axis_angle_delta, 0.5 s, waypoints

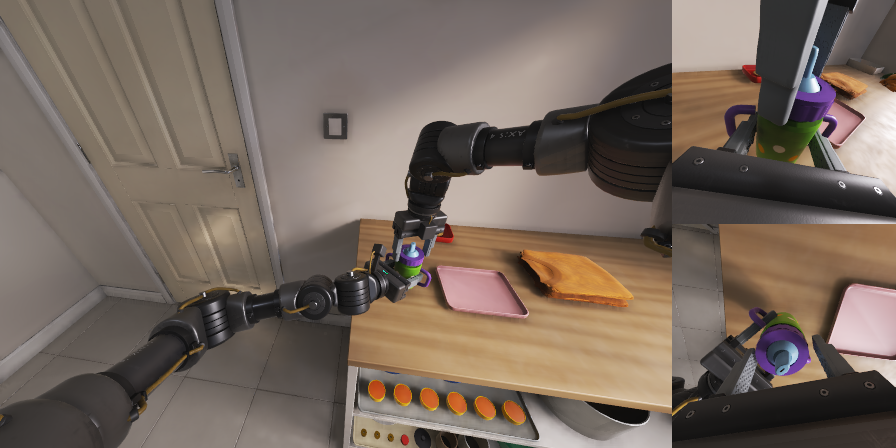R 603 -127 138, -1 1 -100, 35 -94 -1, 76. L 603 -126 78, 68 -69 -26, -71 -70 0, 64. Base. Camera 139 11 524, 83 11 -55, 13 -99 0

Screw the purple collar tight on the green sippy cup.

right position: -0.1 0.1 0.1; rotation: 0.00 -0.01 1.00 61.1
left position: 0.0 0.0 0.1; rotation: 0.01 0.00 -1.00 4.6; gripper: 5.0
base: 0.0 0.0 0.0
